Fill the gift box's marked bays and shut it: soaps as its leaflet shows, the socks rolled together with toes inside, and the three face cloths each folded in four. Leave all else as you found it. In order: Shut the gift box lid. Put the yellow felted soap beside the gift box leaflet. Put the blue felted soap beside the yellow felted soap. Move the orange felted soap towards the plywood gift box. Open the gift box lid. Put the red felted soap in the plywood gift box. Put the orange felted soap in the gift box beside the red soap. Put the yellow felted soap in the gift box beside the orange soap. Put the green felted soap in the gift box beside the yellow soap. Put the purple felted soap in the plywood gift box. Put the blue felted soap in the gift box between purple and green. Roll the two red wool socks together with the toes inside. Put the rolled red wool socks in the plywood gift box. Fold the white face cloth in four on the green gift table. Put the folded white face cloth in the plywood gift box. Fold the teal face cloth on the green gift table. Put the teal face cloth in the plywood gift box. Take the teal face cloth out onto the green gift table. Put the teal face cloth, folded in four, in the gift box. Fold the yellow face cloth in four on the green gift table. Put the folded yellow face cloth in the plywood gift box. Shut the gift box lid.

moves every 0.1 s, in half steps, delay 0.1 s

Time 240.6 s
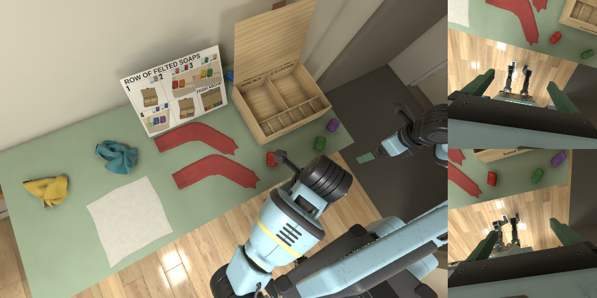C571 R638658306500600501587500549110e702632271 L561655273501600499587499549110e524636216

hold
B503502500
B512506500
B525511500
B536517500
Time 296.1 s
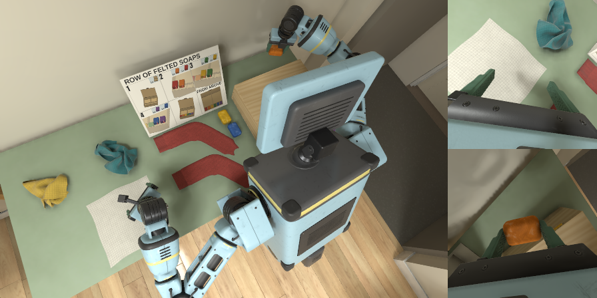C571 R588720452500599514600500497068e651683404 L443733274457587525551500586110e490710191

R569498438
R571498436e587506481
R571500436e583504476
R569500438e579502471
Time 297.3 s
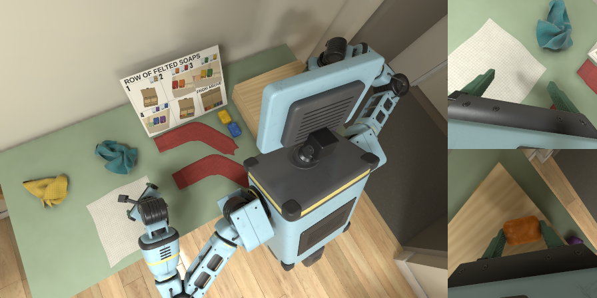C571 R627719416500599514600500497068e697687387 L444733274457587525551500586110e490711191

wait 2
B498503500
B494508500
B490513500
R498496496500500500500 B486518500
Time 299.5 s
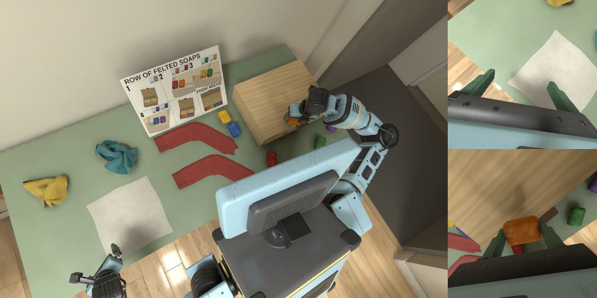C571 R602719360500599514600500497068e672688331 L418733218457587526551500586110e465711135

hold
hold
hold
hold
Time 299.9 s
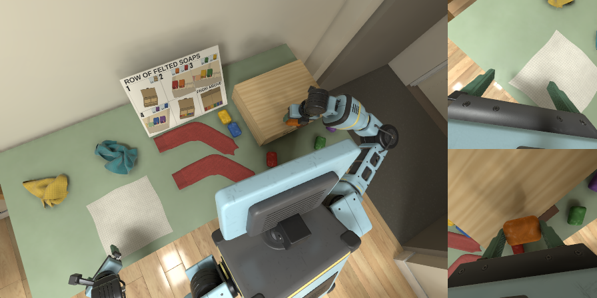C571 R602719360500599514600500497068e672688330 L418733218457587525551500586110e465711134

hold
hold
R514502481
R531504461
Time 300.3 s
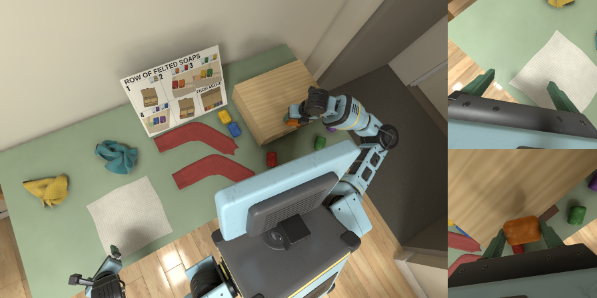C571 R602719359500599514600500497068e672688330 L418733217457587525551500586110e465711134

R544512445
R549526436
R543546443
R533564454
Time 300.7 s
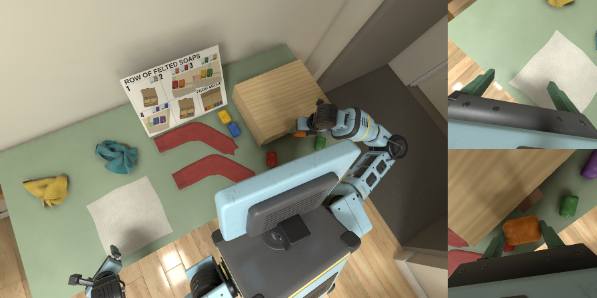C571 R611723346500599515600500497068e681690322 L418733217457587526551500586110e465711134

R520578470
R511586485
R504590494
R501586497
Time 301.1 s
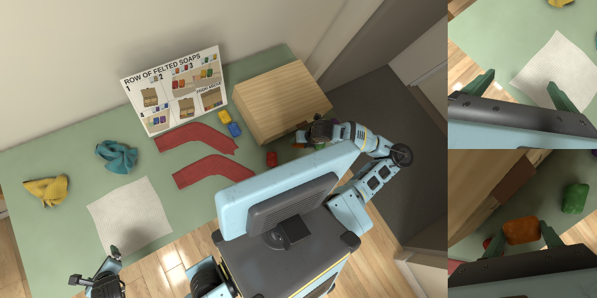C571 R615741341501599514600500496068e688694313 L418733217457587525551500586110e465711134

R501568497
R501546497
R500522500
hold
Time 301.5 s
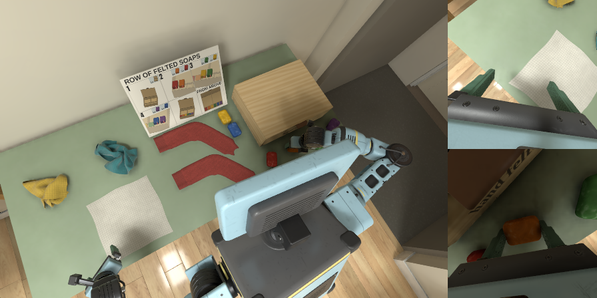C571 R615755341501599514600500497068e689696312 L418733217457587525551500586110e465711134

hold
hold
R500500500
R500500500500500500520
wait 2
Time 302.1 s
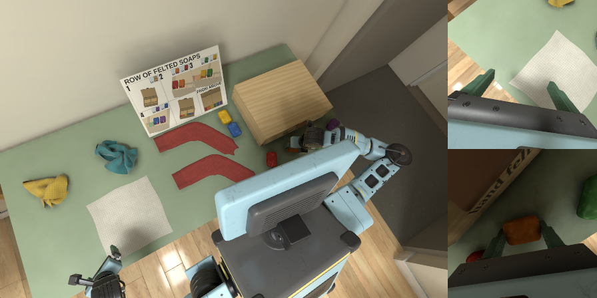C571 R615755341500599514600500497073e689697313 L418733217457587525551500586110e465711134

hold
hold
hold
R500476500500500500496
R500452500500498500500
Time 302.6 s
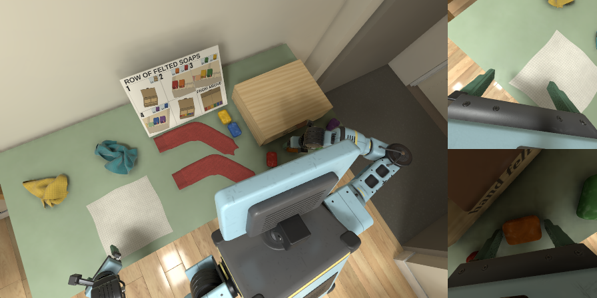C571 R615755341500599514600500497088e689697313 L418733217457587525551500586110e465711134

R499434503503494501496
R500428504507488501496
R502428510510482502500
R503434518512476502500
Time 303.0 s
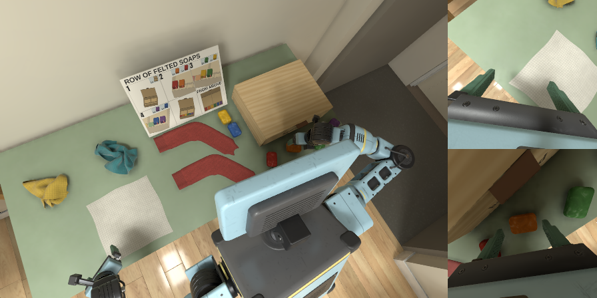C571 R615740341499598518600501503080e690695312 L418733217457587525551500586110e465711134

R506444526516472502500
R508452529516472502500
R509462531514474503500
R509476531515474505500
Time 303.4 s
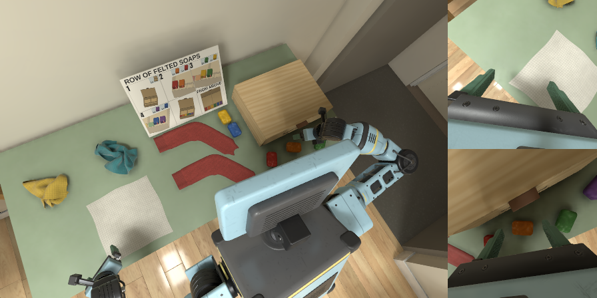C571 R617728347493596528597501524080e692694309 L418733217457587525551500586110e465711134

R508488536516472506500e517510473
R508494540516474506500e516512476
R508496534512480503500
R506498524508486503500
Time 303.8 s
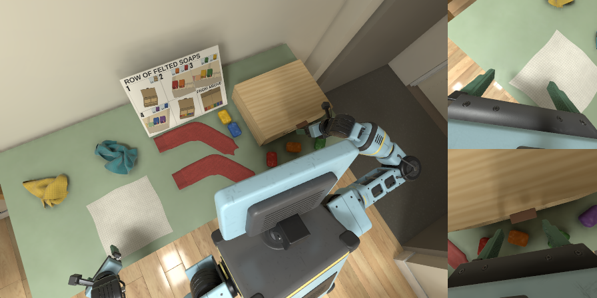C571 R619725355483592536591500543080e695695303 L418733217457587526551500586110e465711134

R501502513
hold
hold
hold
R495526509
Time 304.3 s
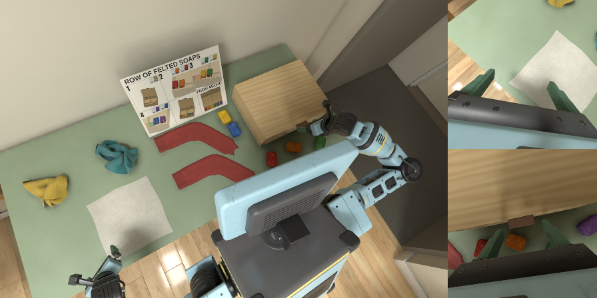C571 R619725357480591537589500547080e696695301 L418733217457587525551500586110e465711134

R488548518500498500500
R491536515
hold
hold
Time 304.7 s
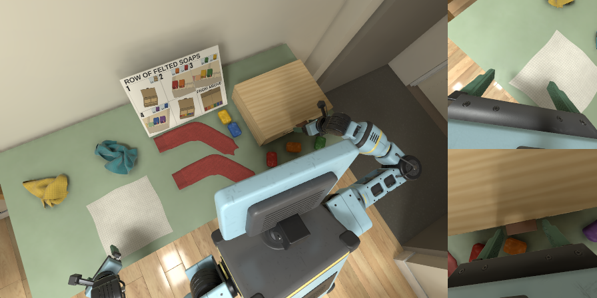C571 R618731360480591537588500547080e695695303 L418733217457587525551500586110e465711134

hold
R500500500500500500497
hold
R500500500500500500497
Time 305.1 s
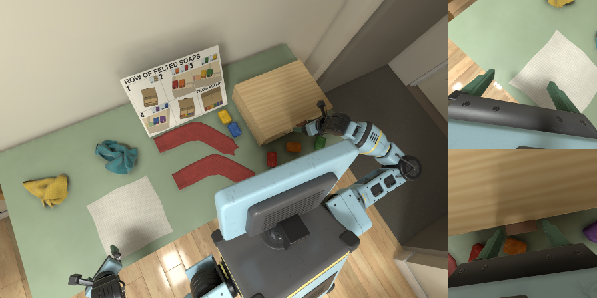C571 R618732360480591537588500547077e695695303 L418733217457587525551500586110e465711134

hold
R500500500500500500497
hold
R500500500500500500497
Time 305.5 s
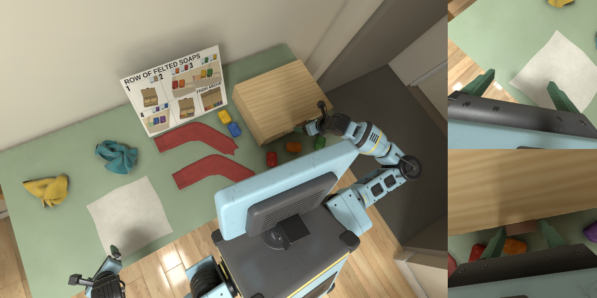C571 R618732360480591537588500547071e695695303 L418733217457587525551500586110e465711134

hold
R500500500500500500497
hold
R500500500500500500497
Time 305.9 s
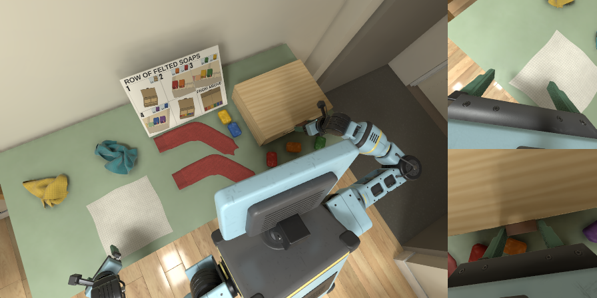C571 R618732360480591537588500547065e695695303 L418733217457587525551500586110e465711134

hold
R500500500500500500497
hold
R500500500500500500497
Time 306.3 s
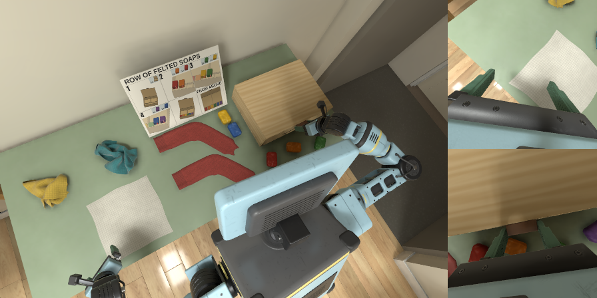C571 R618732360480591537588500547060e695695303 L418733217457587525551500586110e465711134

hold
hold
R500500500500500500497
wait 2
R501484502503502501500
R499464503506502504500
R498444505509500505500
R497434508510500504500
